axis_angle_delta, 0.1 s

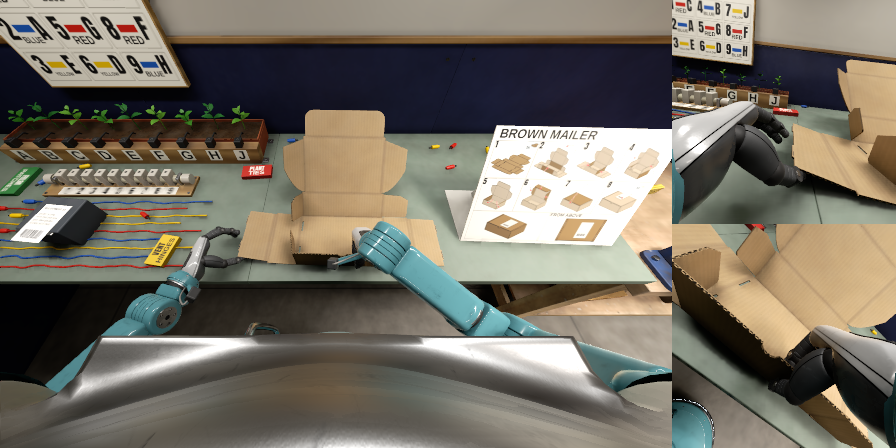R 336 -56 20, -16 4 -99, 99 1 -16, 0, tips 16 30 123, 21 41 122, 5 41 120. L 374 265 27, 50 -67 -56, -87 -40 -30, 53, tips 15 -13 125, 21 -80 126, 4 -80 125. Base. Head 0 57. Camera 94 0 566, 54 0 -84, 0 -100 0

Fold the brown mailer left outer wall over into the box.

right position: -0.3 0.0 -1.1; rotation: -0.40 0.91 -0.09 0.7; thumb: 0.4 3.6 -1.6; index: -0.4 -2.0 -1.4; middle: 0.1 -0.6 -0.2
left position: 0.4 -0.2 0.4; rotation: -0.04 0.98 -0.21 8.7; gripper: 5.3; thumb: 0.0 0.0 0.0
base: 0.0 0.0 0.0
